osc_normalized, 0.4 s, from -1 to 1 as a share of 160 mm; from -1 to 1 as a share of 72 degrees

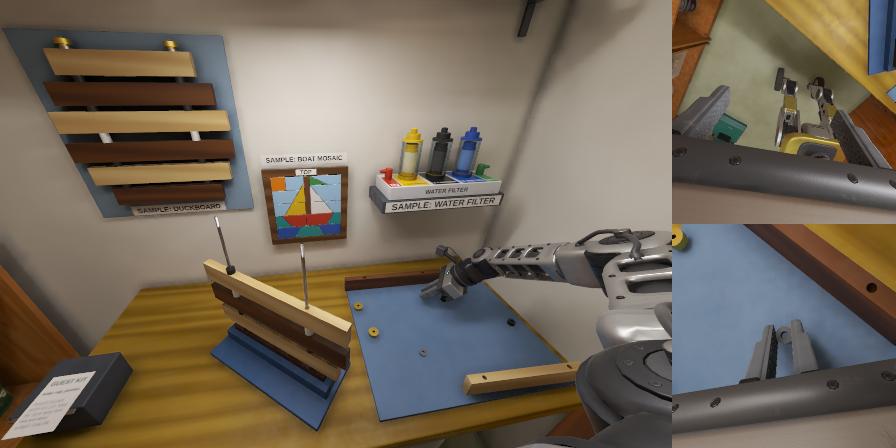R 419 -565 45, 53 29 -80, 48 -88 0, 16. L 330 219 446, 0 0 -100, 0 -100 0, 110. Base. Head -32 29. Camera 117 -48 579, 74 -47 -48, -53 -85 0

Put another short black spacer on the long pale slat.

[-0.007, 0.161, 0.490, -0.003, 0.000, 0.041, 1.00, 0.000, 0.000, 0.000, 0.000, 0.000, 0.000, -1.00, 0.000, 0.000, 0.000, 0.000, 0.000]
